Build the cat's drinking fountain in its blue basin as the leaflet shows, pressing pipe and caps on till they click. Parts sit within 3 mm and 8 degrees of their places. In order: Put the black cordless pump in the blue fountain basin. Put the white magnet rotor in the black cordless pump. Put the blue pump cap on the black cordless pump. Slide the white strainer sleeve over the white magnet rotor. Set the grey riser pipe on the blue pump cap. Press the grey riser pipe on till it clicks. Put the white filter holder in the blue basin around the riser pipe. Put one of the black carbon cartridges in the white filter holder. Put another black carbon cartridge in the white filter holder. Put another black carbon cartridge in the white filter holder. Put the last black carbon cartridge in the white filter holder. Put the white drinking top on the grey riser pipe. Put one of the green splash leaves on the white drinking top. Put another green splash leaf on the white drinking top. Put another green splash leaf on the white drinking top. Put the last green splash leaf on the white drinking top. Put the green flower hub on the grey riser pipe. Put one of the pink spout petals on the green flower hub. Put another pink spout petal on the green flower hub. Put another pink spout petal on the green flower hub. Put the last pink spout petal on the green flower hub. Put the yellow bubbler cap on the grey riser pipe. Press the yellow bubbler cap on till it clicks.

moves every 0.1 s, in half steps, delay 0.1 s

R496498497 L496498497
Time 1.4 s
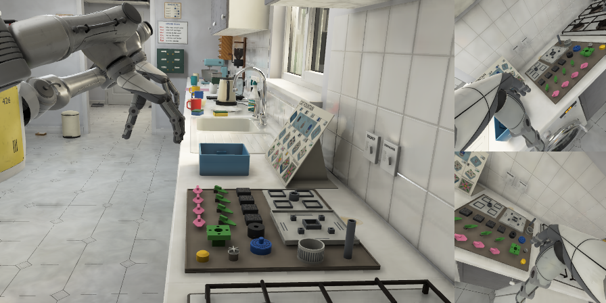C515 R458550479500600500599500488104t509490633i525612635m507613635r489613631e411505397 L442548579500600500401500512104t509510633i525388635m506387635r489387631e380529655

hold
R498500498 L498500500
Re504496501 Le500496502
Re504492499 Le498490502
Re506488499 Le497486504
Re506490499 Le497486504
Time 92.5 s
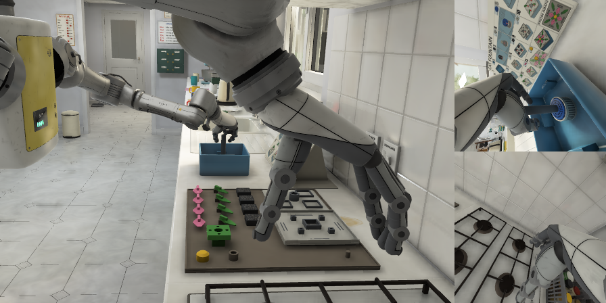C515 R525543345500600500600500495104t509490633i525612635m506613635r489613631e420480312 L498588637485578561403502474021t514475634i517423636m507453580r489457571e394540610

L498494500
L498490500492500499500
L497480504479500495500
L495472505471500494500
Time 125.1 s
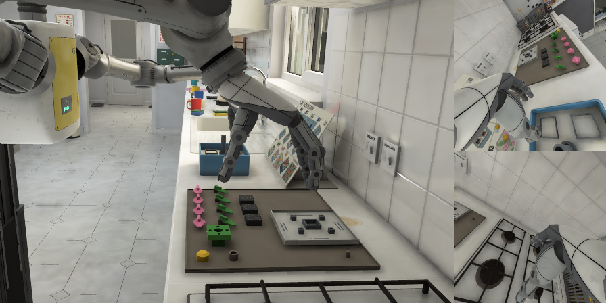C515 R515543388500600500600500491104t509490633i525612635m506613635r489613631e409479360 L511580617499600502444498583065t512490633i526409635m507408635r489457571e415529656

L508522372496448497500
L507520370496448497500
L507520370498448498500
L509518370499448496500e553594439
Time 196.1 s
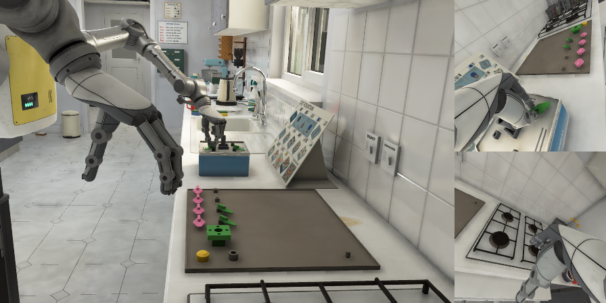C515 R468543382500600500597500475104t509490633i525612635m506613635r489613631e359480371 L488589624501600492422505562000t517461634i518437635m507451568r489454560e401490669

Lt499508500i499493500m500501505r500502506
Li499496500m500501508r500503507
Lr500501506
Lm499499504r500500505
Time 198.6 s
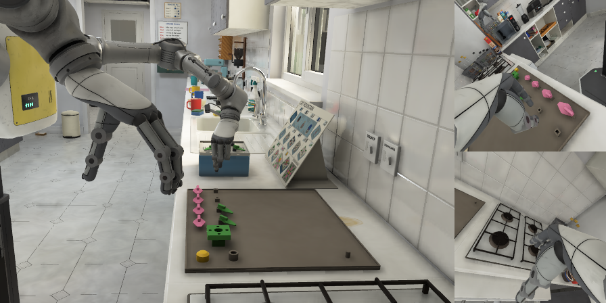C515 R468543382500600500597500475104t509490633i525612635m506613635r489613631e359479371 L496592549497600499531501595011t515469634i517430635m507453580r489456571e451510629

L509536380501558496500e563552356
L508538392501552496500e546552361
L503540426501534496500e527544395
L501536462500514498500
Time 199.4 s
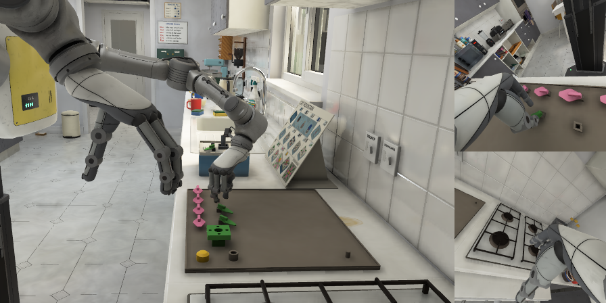C515 R468542382500600500597500475104t509490633i525612635m506613635r489613631e358479371 L498604524499600501564500577011t515469634i517430635m507453580r489456571e461522599

L498500500i500502500
L500508500t500497501i500505500
L502518502i500505500
L501522504t500496500i500505500
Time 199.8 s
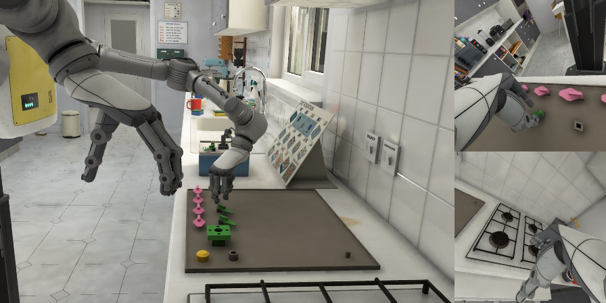C515 R468543382500600500597500475104t509490633i525612635m506613635r489613631e358479371 L498606524499600501564500577007t516467635i517434636m507453580r489456571e461524598

L499520504t501494500i501505500
L498514502i501505500
L496508501t501495500i501506500
Lt501495500i500501500
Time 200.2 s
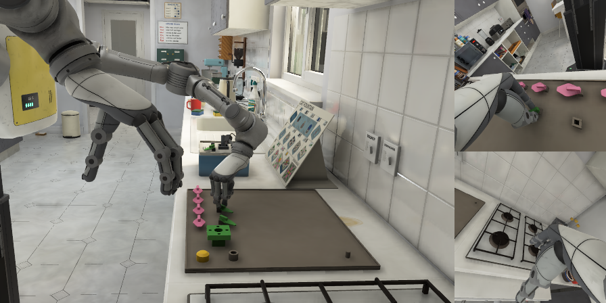C515 R468543382500600500597500475104t509490633i525612635m506613635r489613631e358479371 L499609524499600501564500577000t517461635i518439636m507453580r489456571e461526598

Lt501497500
Lt501494498i501508497
Lt501490496i502514495m500500497r500500497
L498500502t501486494i503518493
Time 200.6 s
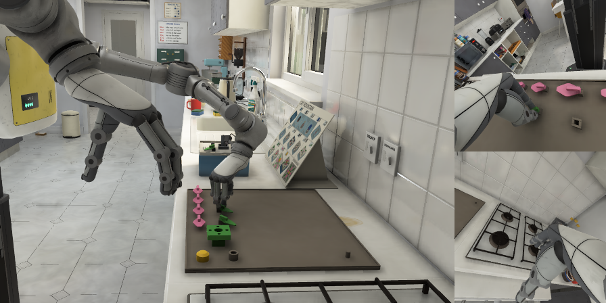C515 R468543382500600500597500475104t509490633i525612635m506613635r489613631e358479371 L499609524500600501564500577000t517459634i517440636m507453579r489456570e461526598

Lt501486495m500500496r500500497
Lt501486495i503516494m500500497r500500497
Lt501486495m500500497r500500497
Lt501486495m500500497r500500497
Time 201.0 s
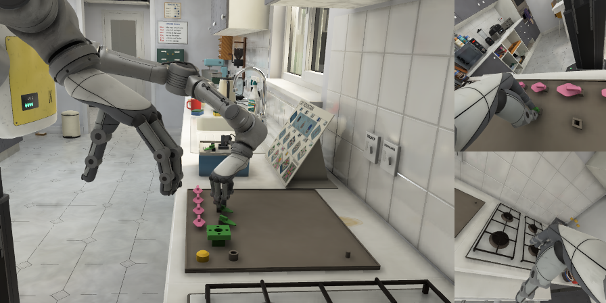C515 R468543382500600500597500475104t509490633i525612635m506613635r489613631e358479371 L499609524500600501564500577000t517459634i518440636m507453575r489456566e461526598

Lt501486495m500500497r500499497
Lt501486495m500500497r500499497
L497494504t501486495m500500497r500499497
L497486504t501486495m500500497r500499498
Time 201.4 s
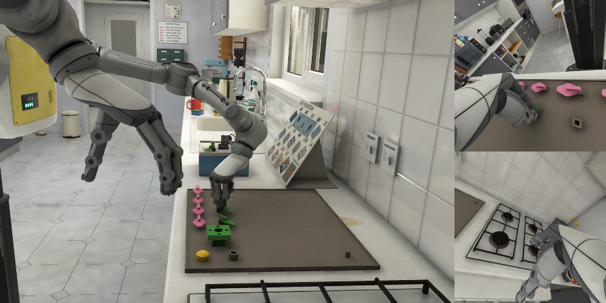C515 R468543382500600500597500475104t509490633i525612635m506613635r489613631e358479371 L498609524499600501564500577000t517459634i518440636m507452571r489455562e461526598

L498476502t501486495m500499497
L499468504t501486495r500498499e502480500
L499458510500498500500t501486495e501472510
L499448522500492500500t501486495e501466524
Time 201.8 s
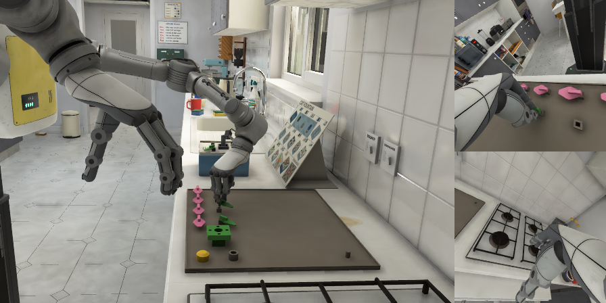C515 R468543382500600500597500475104t509490633i525612635m506613635r489613631e358479371 L499603525500600501563500577000t517459634i518441636m507451568r489453560e461522600

L502444555502478500500t501486495e492460557
L507446592504464503500t501486495e477456590
L509454619504456503500t501486495e467458602
L510464629504454503500t501486495e457462603
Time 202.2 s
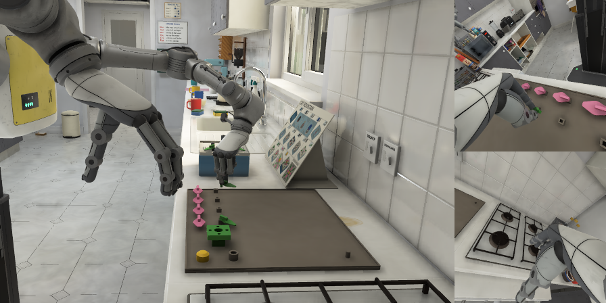C515 R468543382500600500597500475104t509490633i525612635m506613635r489613631e358480371 L500592541499600503544498590000t517459634i518441636m507451568r489453560e456512618

L510472629503454505500t501486495e454466592
L512476629505454505500t501486495e452466580
L510480629505454505500t501486495e449474575
L512478629503454505500t501486495e450476567
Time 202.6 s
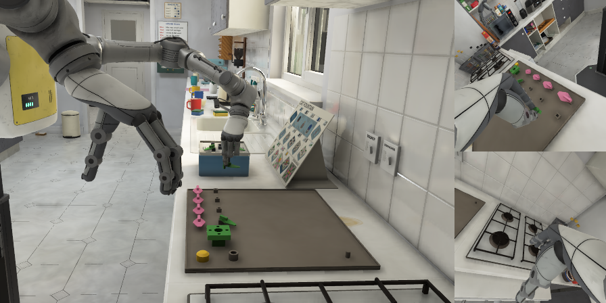C515 R468543382500600500597500475104t509490633i525612635m506613635r489613631e358479371 L503587569495600505511495599000t517459634i518441636m507451568r489453560e445504638

L511478631503454507500t501486495e447480561
L511478633503454507500t501486495e446480555
L511480633503454505500t501486495e449478547
L511480631503454505500t501486495e456478538
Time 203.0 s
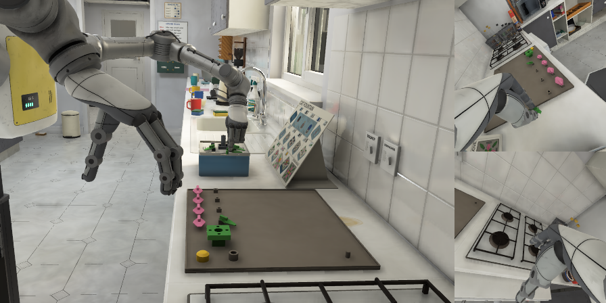C515 R468543382500600500597500475104t509490633i525612635m506613635r489613631e358480371 L505583597489599504477493597000t517459634i518441636m507451568r489453560e433499651

L511478631503454507500t501486495
L511480631503454507500t501486495
L512486629501454506500t501486495
L512488629501454506500t501486495e478496515
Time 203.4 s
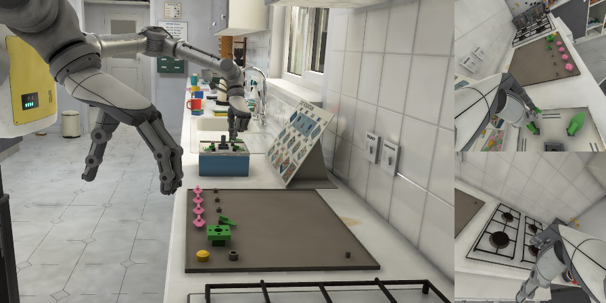C515 R468543382500600500597500475104t509490633i525612635m506613635r489613631e359479371 L508579624483599501445490583000t517459634i518441636m507451568r489453560e424497657

L510502625501456504500t501486495e487498508
L508514610501460504500t501486495
L505528574502476502500t502486495
L503534535
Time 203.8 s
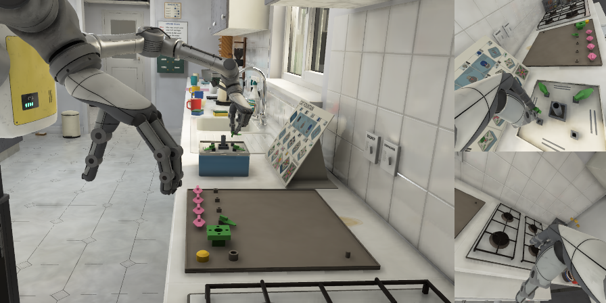C515 R468543383500600500597500475104t509490633i525612635m506613635r489613631e359479371 L509581647480598495425488565000t517460634i518441636m507451568r489453560e422498659

L499526510
hold
hold
hold
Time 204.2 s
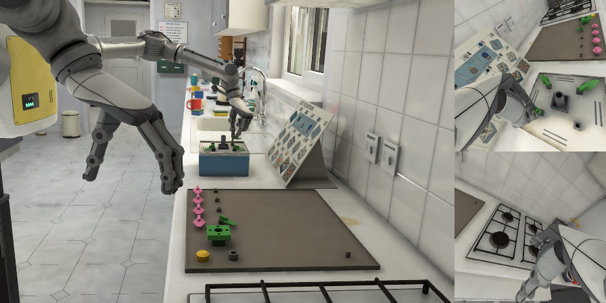C515 R468543382500600500597500475104t509490633i525612635m506613635r489613631e359479371 L510585648480598496425488565000t517459634i518441636m507451568r489453560e422500659

L498498500
hold
L500500500496496499500
L497498504490490501500
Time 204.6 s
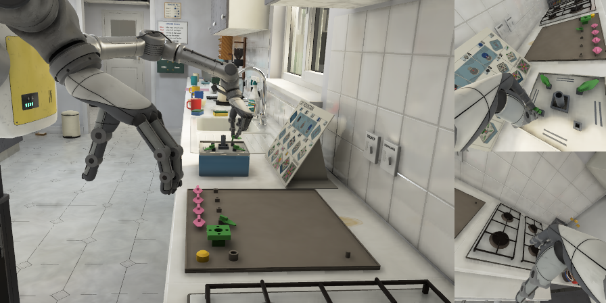C515 R468543382500600500597500475104t509490633i525612635m506613635r489613631e359479371 L510585648481598495425488565000t517459634i518441636m507451568r489453560e423501659

L497502506490490501500
L497508504494494499500
L498510500498498500500
L498508498
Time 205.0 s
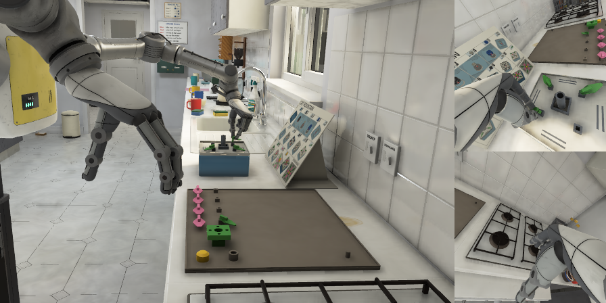C515 R468542383500600500597500475104t509490633i525612635m506613635r489613631e359479371 L510587649481598489422491561000t517459634i518441636m507451568r489453560e422502659

L498506498
hold
L498502502
L504504503
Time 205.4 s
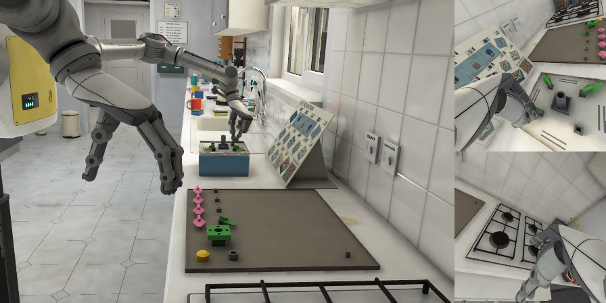C515 R468543382500600500597500475104t509490633i525612635m506613635r489613631e359479371 L510587649481598489422491561000t517459634i518441636m507451568r489453560e423503659

L502502502503500492500
L494498499507500481500
L486496496508500473500
L482496495506500473500
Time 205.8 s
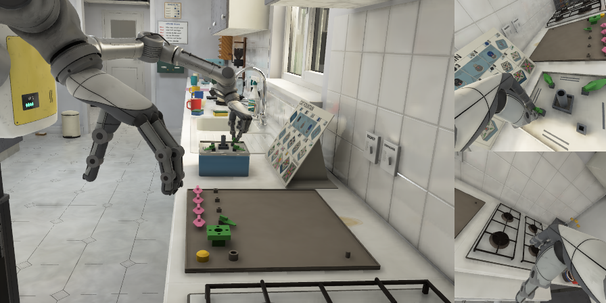C515 R468543382500600500597500475104t509490633i525612635m506613635r489613631e359479371 L510588649492599493421497561000t517460634i518441636m507451568r489453560e417501662

L486498498503500478500
hold
L498500500
hold
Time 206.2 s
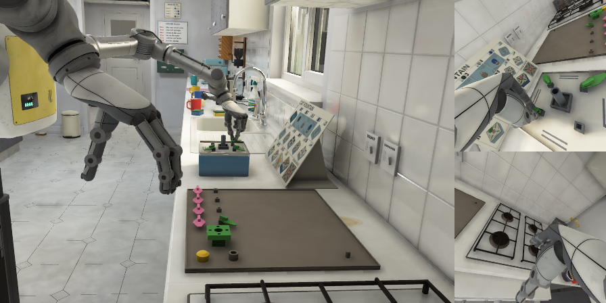C515 R468543382500600500597500475104t509490633i525612635m506613635r489613631e359480371 L509588648501600495421504561000t517460634i518441636m507451568r489453560e413500665

hold
hold
L494502499508498489500
L492508497513496480500e485480506
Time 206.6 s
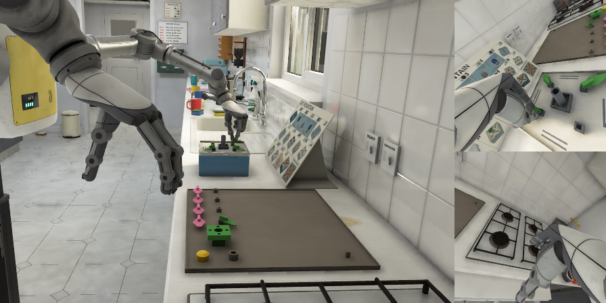C515 R468543382500600500597500475104t509490633i525612635m506613635r489613631e359479371 L509588648504600497421505561000t517460634i518441636m507451568r489453560e411499665

L493508495510498485500
L494508497
L498504500500500498500
hold
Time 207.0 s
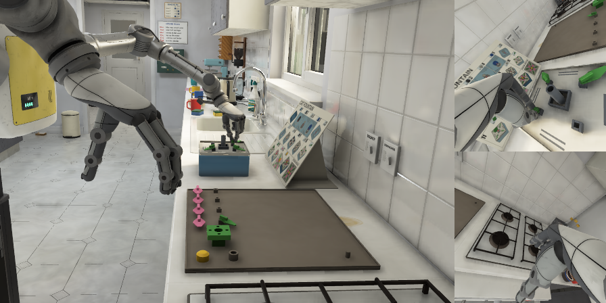C515 R468543382500600500597500475104t509490633i525612635m506613635r489613631e359480371 L509589648511599501421508560000t517460634i518441636m507451568r489453560e410496666

hold
hold
Lt501493498i500508497
L498500500t500501500i500501500
Li500499500
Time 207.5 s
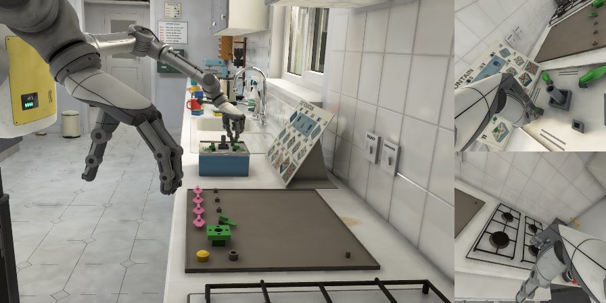C515 R468543382500600500597500475104t509490633i525612635m506613635r489613631e359480371 L509589648511599501421508560000t517460634i518441635m507451568r489453560e410496666

L498498502
Lt500501500i500499500
L498498500i500499500
L498496500t499505500i500495500m500500501
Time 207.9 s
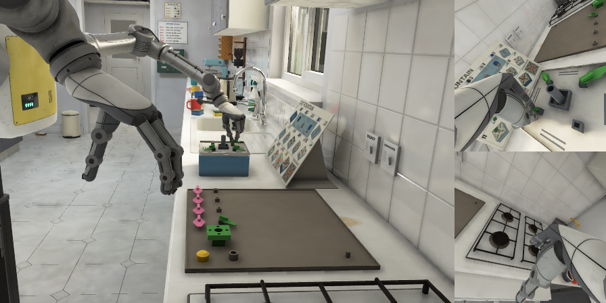C515 R468543382500600500597500475104t509490633i525612635m506613635r489613631e359480371 L509589648511599501421508560001t516462634i518439636m507451568r489453560e410496666

L498492500t499509500i499489499m500500502r500502505
L498472498t499507500i499491500m500501507
L497450492500502500500t500503500i499496500m500501505r500501506
L494438461500514502500i499500500m500501507r500501506
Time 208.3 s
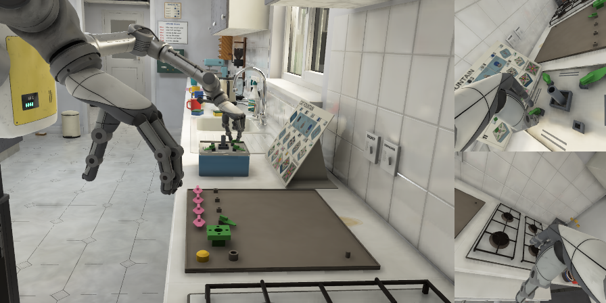C515 R468543383500600500597500475104t509490633i525612635m506613635r489613631e359480371 L509586648511599501421508561013t515470634i517429635m507452573r489455565e408494666

L491440424500526502500t500499500m500500506
L491460392500534502500r500501503
L492484376500540502500e539502481
L492500372499542504500m499500501e552504473
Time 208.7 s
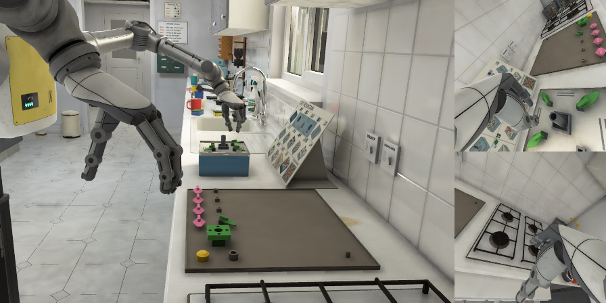C515 R468542382500600500597500475104t509490633i525612635m506613635r489613631e359480371 L507576630510600500434507575011t515469634i516430635m507453579r489456570e411492665

L490508371499542504500r500500501
L490512371499542504500m500500501
L490514373500542502500
L488514373502540502500e569522453
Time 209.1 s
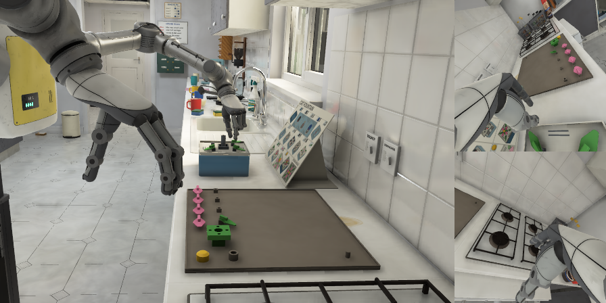C515 R468543382500600500597500475104t509490633i525612635m506613635r489613631e359480371 L506578603507600497460505592011t515469634i516430635m507453580r489456571e423495658

L488514373502540502500e575520444
L490512371500542502500e574522438
L490514371500542502500
L490514373502540502500
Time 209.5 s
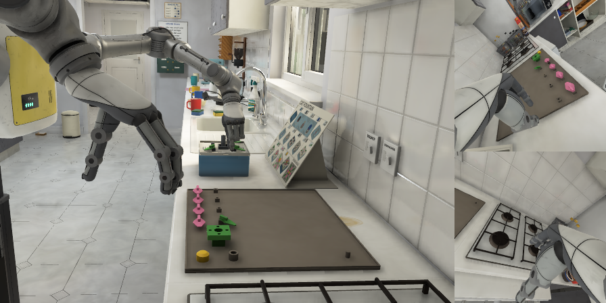C515 R468543382500600500597500475104t509490633i525612635m506613635r489613631e359480371 L504581575504600497490504599011t515469634i516430635m507453580r489456571e438500646

L490514373502540502500e573534414
L490514375502540502500e573532403
L490514375502540500500e568530397
L490514373502540500500e561530388
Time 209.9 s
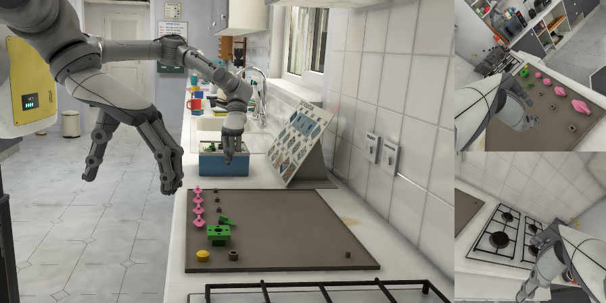C515 R468543382500600500597500475104t509490633i525612635m506613635r489613631e358479371 L503585548501600498520502598011t515469634i516430635m507453580r489456571e452506626

L488518373502540500500e554534377
L488524375502542500500e546542367
L489532381502540500500e537546358
L491546394502536500500e522552360
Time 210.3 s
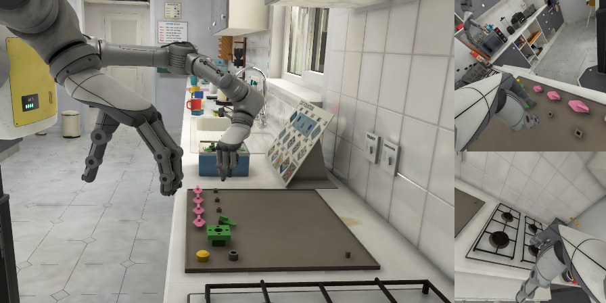C515 R468543382500600500597500475104t509490633i525612635m506613635r489613631e358479371 L501590520500600499549501587011t515469634i516430635m507453580r489456571e462514599

L492556414502532498500e508556374
L493554449500520498500e498546413
L495546479
L498526498
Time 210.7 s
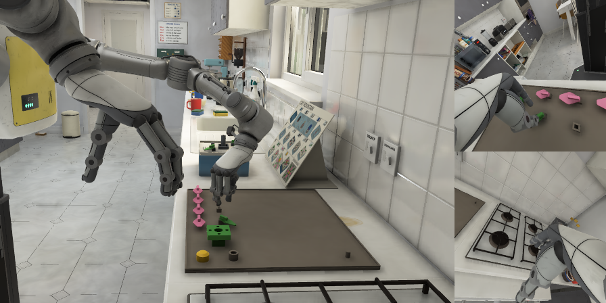C515 R468543382500600500597500475104t509490633i525612635m506613635r489613631e358479371 L500601504499600500564501577011t515469634i516430635m507453580r489456571e463523581

hold
L497498504
hold
L498500502t500499500i500501500
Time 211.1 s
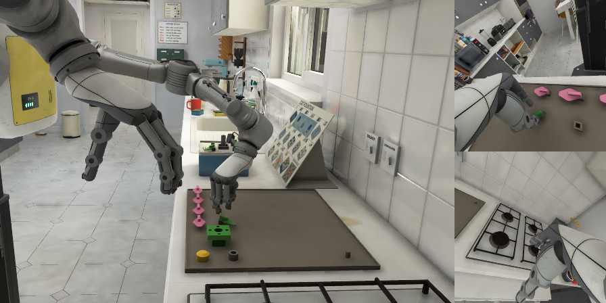C515 R468543382500600500597500475104t509490633i525612635m506613635r489613631e358479371 L500604504499600500564500577011t515469634i516430635m507453580r489456571e463524580

L500508502t501496500i500504500
L500516502t501496500i500504500
L498520502t500496500i500505500
L498520502t501496500i501505500
